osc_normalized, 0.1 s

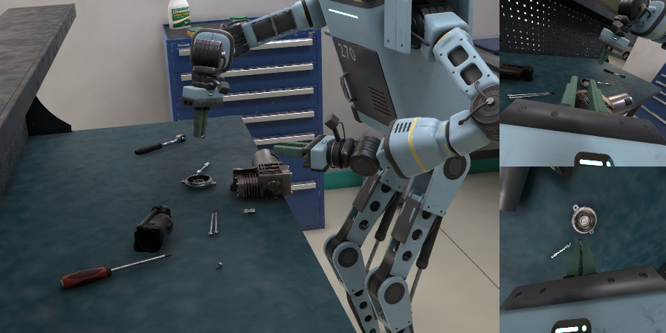R 539 -47 138, 20 6 -98, 82 54 20, 3. L 403 205 150, 73 -69 0, -69 -73 -1, 21. Base. Camera 969 1721 697, -29 -89 -34, -95 32 -5

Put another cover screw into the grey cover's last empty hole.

[-0.077, 0.050, 0.025, 0.007, -0.045, 0.041, 1.00, -0.007, -0.099, 0.009, 0.000, 0.000, 0.000, 0.62, 0.000, 0.000, 0.000]
